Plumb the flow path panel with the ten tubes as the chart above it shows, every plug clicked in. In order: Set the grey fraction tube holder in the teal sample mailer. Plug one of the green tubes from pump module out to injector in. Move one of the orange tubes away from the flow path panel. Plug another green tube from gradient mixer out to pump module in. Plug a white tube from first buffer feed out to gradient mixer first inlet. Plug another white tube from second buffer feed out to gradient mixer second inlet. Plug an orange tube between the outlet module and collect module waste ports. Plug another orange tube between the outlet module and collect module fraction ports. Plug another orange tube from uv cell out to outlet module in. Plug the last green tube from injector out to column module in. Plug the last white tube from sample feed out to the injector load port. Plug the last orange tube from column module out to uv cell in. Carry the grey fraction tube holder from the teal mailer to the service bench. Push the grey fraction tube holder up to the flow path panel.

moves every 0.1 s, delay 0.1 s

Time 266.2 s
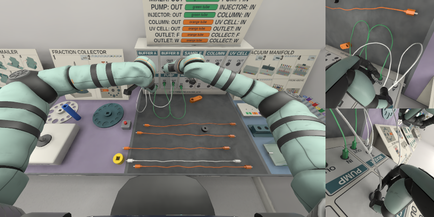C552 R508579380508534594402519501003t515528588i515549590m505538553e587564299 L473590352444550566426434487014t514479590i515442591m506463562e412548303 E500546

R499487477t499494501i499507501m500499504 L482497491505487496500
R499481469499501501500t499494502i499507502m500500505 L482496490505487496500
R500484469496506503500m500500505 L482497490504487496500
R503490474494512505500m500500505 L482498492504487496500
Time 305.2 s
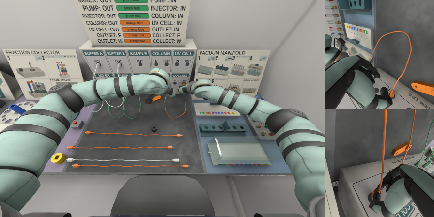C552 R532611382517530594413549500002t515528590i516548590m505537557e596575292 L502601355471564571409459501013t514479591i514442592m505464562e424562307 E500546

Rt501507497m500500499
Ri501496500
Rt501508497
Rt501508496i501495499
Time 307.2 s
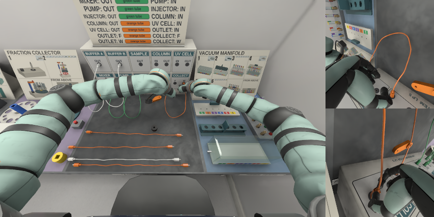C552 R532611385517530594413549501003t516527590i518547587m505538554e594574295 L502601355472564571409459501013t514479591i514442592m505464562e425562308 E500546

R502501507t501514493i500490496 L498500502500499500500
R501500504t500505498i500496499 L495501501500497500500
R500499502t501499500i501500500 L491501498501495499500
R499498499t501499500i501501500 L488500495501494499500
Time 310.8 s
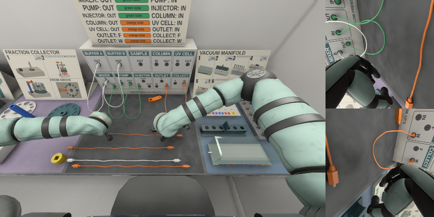C552 R530623316573568492497514599014t514521590i514558591m505537562e563550308 L410624321429570496491486401013t514479591i514442592m505464562e376562272 E500546

R501508488502510504500 L489503495501494500500
R501504493500506503500 L494501497501497500500
R501501496 L498499498
R501500498500501500500
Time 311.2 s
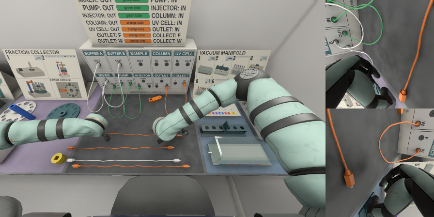C552 R530625314570570487504514599014t514521590i514558591m505537562e560550308 L407625320429570494496487401013t514479591i514442592m505464562e375562270 E500546

R501499499 L501498499
hold
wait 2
R502499499 L502498499
L503498499
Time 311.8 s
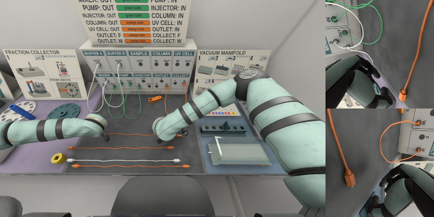C552 R530625314570570487505513599014t514521590i514558591m505537562e560550308 L407625320429570494495487401013t514479591i514442592m505464562e375562270 E500546

R502499499
hold
hold
hold
B498503500
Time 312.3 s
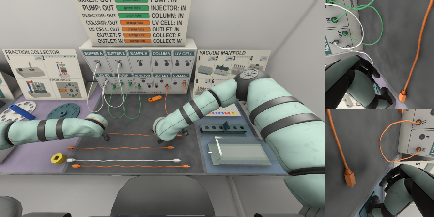C552 R530625314570570487505513599014t514521590i514558591m505537562e560550308 L407625320429570494495487401013t514479591i514442592m505464562e375562270 E500546

B493513499
B488522498
B487522498
B492514499
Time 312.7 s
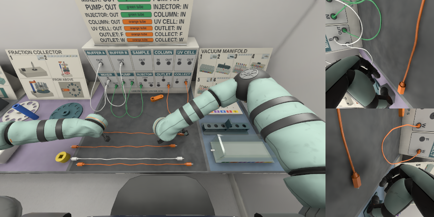C552 R530625313570570487505513599014t514521590i514558591m505537562e560550308 L407625319429570494495487401013t514479591i514442592m505464562e375562270 E500546

hold
hold
L509497504
hold
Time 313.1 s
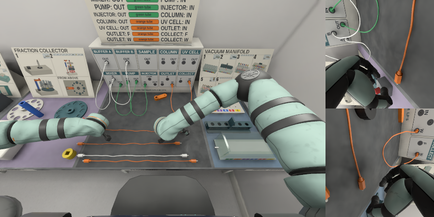C552 R530626314570570487505514599014t514521590i514558591m505537562e560551307 L407625320429570494495486401013t514479591i514442592m505464562e374562270 E500546

hold
hold
hold
hold
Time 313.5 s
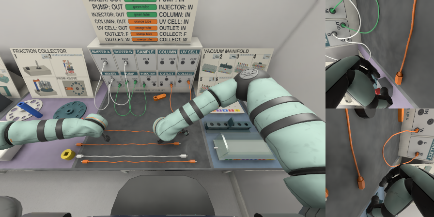C552 R531625314570570487505513599014t514521590i514558591m505537562e561550308 L408626320429570494495487401013t514479591i514442592m505464562e375562271 E500546

hold
R502503500 L502502499
R500508498 L501507497
R498513498500501500500 L501512495500499500500
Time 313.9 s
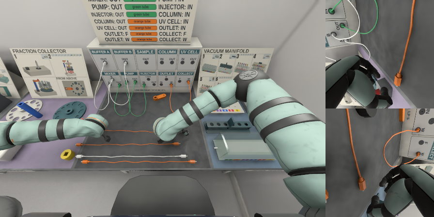C552 R530628314570570487505513599014t514521590i514558591m505537562e560552308 L407628319429570494496487401013t514479591i514442592m505464562e375563270 E500546

R498516498 L501515495
R500515499 L501513497
R501511499 L502510499
R501508499 L501507499
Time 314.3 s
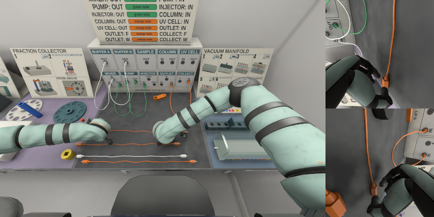C552 R530634313570570486506514599014t514521590i514558591m505537562e559558307 L408634319429570493496487401013t514479591i514442592m505464562e376567270 E500546

R501505499 L501504499
R501502499
hold
hold
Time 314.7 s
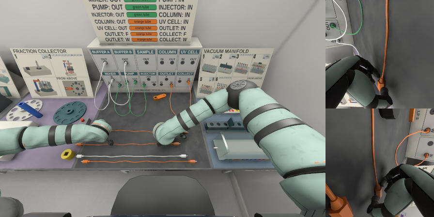C552 R530635314570570487506513599013t514521590i514557591m505537562e559559307 L408635319429570493496487401013t514479591i514442592m505464562e376568271 E500546

hold
Rt500505500i500496501 Lt501495500i501505500
hold
Ri501496501 Lt500496500i500505500
Ri501495500 Lt500498500i501505500
Ri501495500 Li501505500
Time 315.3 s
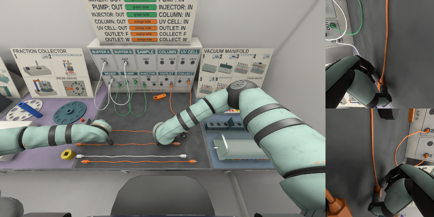C552 R530635314570570487506513599008t514525591i514555592m505537562e559559307 L408635319429570493496487401007t515474591i515447592m505464562e376568271 E500546

Rt501501500i501495500 Lt500498500i501505500
Rt501502500i501495500 Lt500502499i500501499
Rt500503500 Lt500499498i500502498m500500499
Rt500500499i500499499 Lt501495497i501505497m500500497
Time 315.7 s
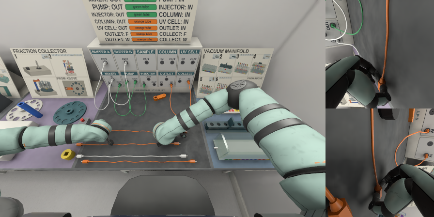C552 R529635314570570487506513599004t515527591i515551592m505537562e559559307 L408635319429570493496487401005t515475591i515450591m505464562e376568271 E500546

Rt500503498i500496498m500500498 L501499499t501495498i501504498
Rt501506496i501494496m500500497 Lt500497500i500502500m500500497
Ri501494497 Lt500497499i500502500m500500497
Rt501507497i501493497m500500497 Lt500496498i500503499
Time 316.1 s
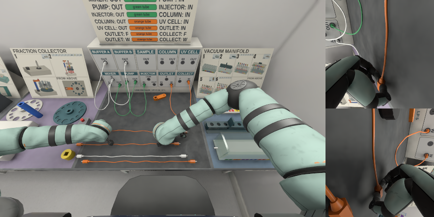C552 R530635314570570487506513599003t515527590i515550590m505537560e559559307 L408635319429570493496487401004t515474590i515451591m505464559e376568271 E500546

Ri501493498 Lt501495498i501504498m500500497
Rm500500497 Li501505498
Lt501494498m500500497
Lt501493497i501506497
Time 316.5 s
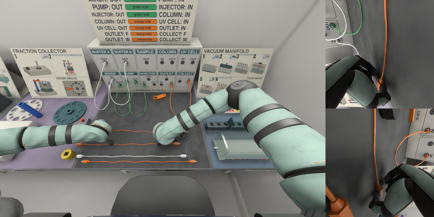C552 R530635314570570487506513599003t515527590i515549591m505537556e559559307 L408635319429570493496487401004t515474590i515451591m505464555e376568271 E500546

Ri501493497m500500498 Lm500499498
R501497498e502502500 L501495499t501492497i501507497
R501491498e502497500 L502489499m500499499
R500485499i501494498m500501498e500490501 L502485499t500494498i501505499
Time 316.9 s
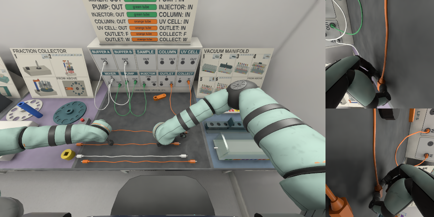C552 R530634314570570487506513599003t515527590i515549591m506537555e559558307 L408633318429570493496487401004t515473590i515451591m505463553e376567270 E500546

R499483499t500504498i501496499e499487501 L502483499t500497498i501503499
R499487498t500503499i501497499e499491501 L502487499m500500501
Rm500500501 L502493499
Li500503499
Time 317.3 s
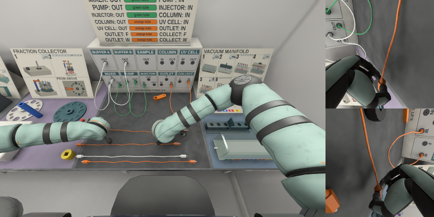C552 R529629314570570486506513599004t515527590i516549592m506538553e559554308 L408629319429570493496487401004t515474590i516451591m505462554e376565271 E500546

hold
hold
hold
R501494500500498500500t500505498i500495498 L503495500500501501500t500494498i501505498m500500501
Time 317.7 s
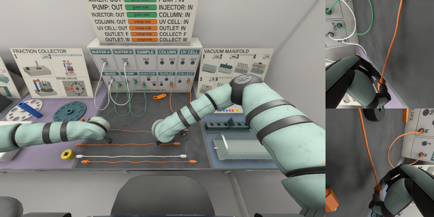C552 R529629314570570486506514599004t515527590i516549592m505538554e559554308 L409629318429570493496487401004t515474590i515451592m505462554e376565271 E500546

R501488502500496499500t501507497i501494497 L506491501500503501500t500493497i501506497m500501500
R500480504499492499500t501508497i501493497m500500499 L511486502499505501500t500492497i501507497m500500499
R500473506499489498500 L515480503498507501500
R500467507499486497500e513484500 L519474504498510501500
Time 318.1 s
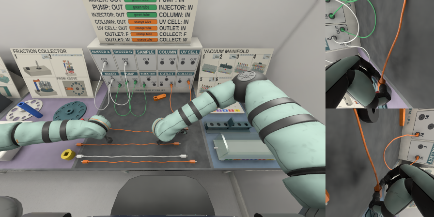C552 R529621316572569494494514599003t515527591i516549592m505538554e561549308 L413624320428569497489485402004t515473590i515451592m505463553e376564272 E500546

R500463507499485497500m500500499e517484499 L522469506497512502500t501492497
R500461508500484497500t500508496i501492496e518484498 L524468506495513502500
R500461509501484496500t501510495i502491495e519485497 L525467507494513502500
R500464509501484496500t501511494i502489494 L525466507494513502500
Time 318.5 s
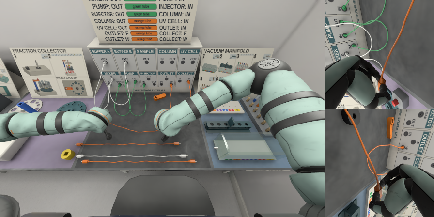C552 R528606320575566509474516595003t515527591i515549592m506538553e569541307 L421611323427568506473479406004t515473591i515451592m505462553e379557277 E500546

R500468510501484496500t501513493i502488493 L525466507494513501500
R501473511502484496500t501514492i502487492 L525468507494513500500
R501476511502484496500t502516491i503486491 L525470508494514501500
R500480512502484495500 L526474509493514501500
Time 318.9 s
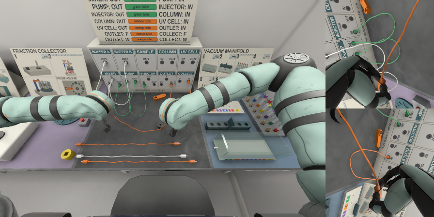C552 R528593326574561529452516586003t515528591i516549592m506538553e578540305 L432598327428567515455470416004t515473591i515451592m505462553e383551283 E500546

R501484513501484495500 L527476509494513500500
R501488514500484495500 L527479510495514500500t500491496i502509495
R501492515500484494500 L527483511496514500500t500492496i501507496
R500495516499484494500 L528486511497514499500t501491495i502509495
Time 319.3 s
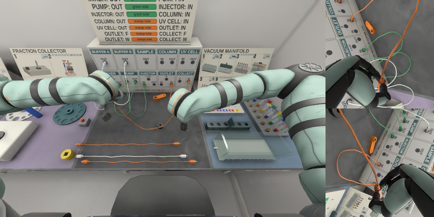C552 R528587333569556547434520573003t515527591i515549592m506538553e586546302 L443588332431568524439463430004t515473591i515451592m505462553e389548289 E500546

R500498516498483494500 L528489511498514499500t501489495i502510494
R500501517497483495500 L528492512499514500500t501488494i503511493
R501503518497484495500 L528495512499514500500t500486493i502513492
R501505518496484495500 L529497513500514500500t501485492
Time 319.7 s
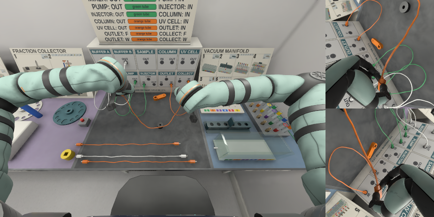C552 R527588342559552562419530551003t515527591i515549592m506538553e593549299 L458585338439570537424460448004t515473591i515452592m505462553e396549295 E500546

R500507519494483495500 L529499513502514500500t501484491i503514491
R500508520493483495500 L528502513502514500500
R500509520493484495500 L528503513502513500500
R500510523494485496500 L528504514503513500500
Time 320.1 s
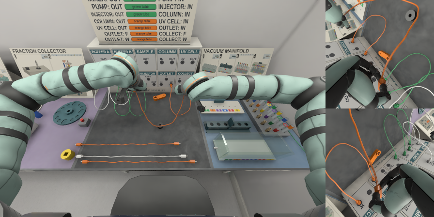C552 R527591351548554569413539529003t515527591i515549592m506538553e596549297 L469585344446569549416461463003t515473591i516452592m505462553e404554300 E500546

R500513526494485497500 L528504514503514500500
R500519531493486497500 L528505514503514501500
R500523536494489498500 L528505514503514501500
R499526537496493499500 L528505514502514501500
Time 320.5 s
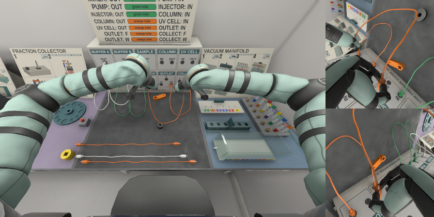C552 R527600366535560572411546505003t516527591i515549592m506538553e593552298 L484588352458566563410461481003t515473591i516452592m505462553e412559303 E500546

R499527536497497499500 L527504513502513501500
R499523533498499499500 L523503511502511501500
R499517529499500500500 L518502509501510501500
R499509520 L512501505500507500500
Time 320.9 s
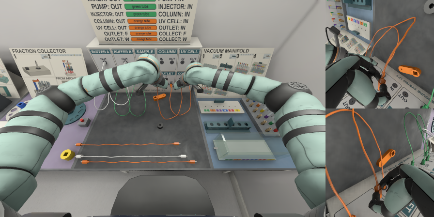C552 R527610380533563570411546500003t516527591i515549592m506538553e583559302 L494590357467564570409459495003t515473591i516452592m505462553e420562305 E500546

R499503512500500500500 L508500502500504500500
R499500505t500514492i503487492 L504499500t501488494i502511494m500500499
Rt500510495i502491495 Lt500493496i501507496
Rt499507496i501493496
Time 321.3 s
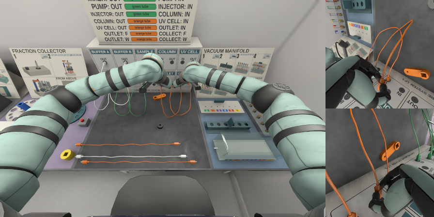C552 R527612386533563570411546500003t515527591i515549592m506538553e580560303 L497591359471564571409459500004t515473591i515452592m505462553e422562305 E500546

hold
hold
hold
R499498498 L498498499
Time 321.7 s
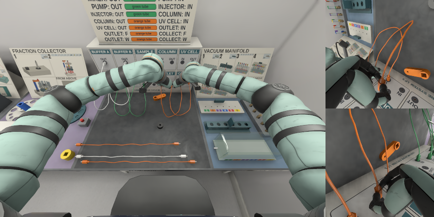C552 R527612386533563570411546501003t514527590i515549592m506538553e580560303 L497591359471564571409459500004t515473591i515452592m505462552e422562305 E500546

R498498498
L498499498
hold
hold
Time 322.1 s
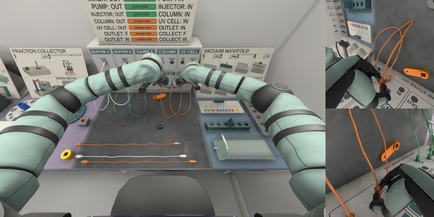C552 R526612385533563570411546501003t514527590i515549592m506538553e580560303 L497591359471564571409459500004t515473591i515452592m505462552e421562305 E500546

L500498499
R500498500
R500497501
R500497502
R500497502
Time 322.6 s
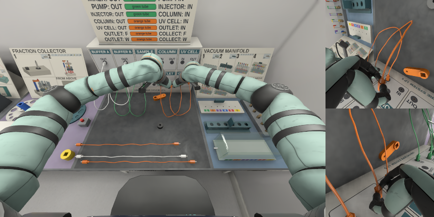C552 R526612386533563570411546500003t514527590i515549592m506538553e579560303 L497591359471564571409459500004t515473591i515452592m505462552e421562305 E500546

R500498501
R500498501
R500498502
R500498502
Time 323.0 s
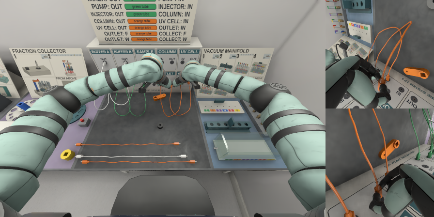C552 R526612387533563570411546500003t514527590i515549592m506538553e578560303 L497591359471564571409459500004t515473591i515452592m505462552e421562305 E500546

R500498502
R499498502t501509496
R499498502502499500500t501510496i502491496
R500498501506497500500t501512495i502490495
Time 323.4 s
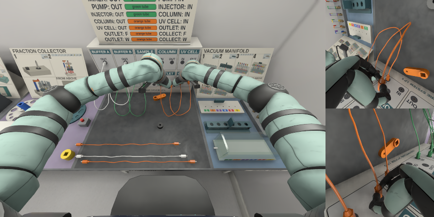C552 R526612389533562571411546500004t515527590i515549591m506538553e577560304 L497590359471564571409459500004t515473591i515452592m505462552e422562305 E500546

R501499500510495500500t501513494i502489494
R501499500513493500500t501515492i502487492
R501499500515492500500t501516491i502486491
R501499500516492500500
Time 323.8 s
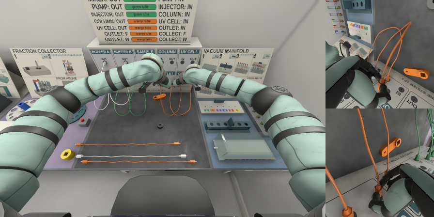C552 R526612389525548584411546500003t516527590i516549591m506538553e583564301 L497590359471564571409459500004t515473591i515452592m505462552e421562305 E500546

R500498500515492500500
R500498500513493500500
R500498500510495500500
hold
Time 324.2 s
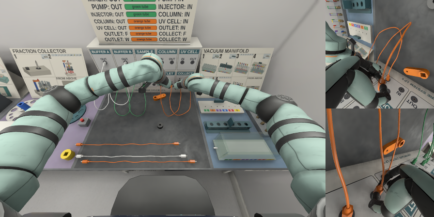C552 R526611389517533593411546500003t516528590i516549591m506538553e587569298 L497590359471564571409459500004t515473591i515452592m505462552e421562305 E500546

hold
hold
hold
R499497500500499500500t501518490i503483489
R499496501t502524484i504478483
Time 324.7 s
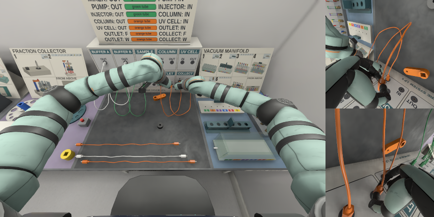C552 R526611389515531594411546499003t516528590i516549592m506538553e588569298 L497590359471564571409459500004t515473591i515452592m505462552e421562305 E500546

R500496502500499500500t502525483i505478482
R500497502t502526482i506477481
R500498503
R500498504
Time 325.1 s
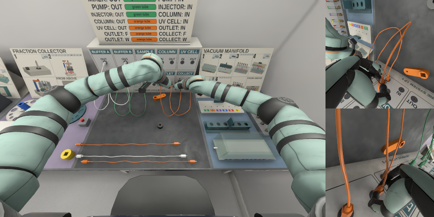C552 R526611390515531594411546499003t517528591i515549591m506538553e588569298 L497590359471564571409459500004t515473591i515452592m505462552e421562306 E500546

R500498505
R500499505500500498500
R500499505500500492500
R500499506500500485500
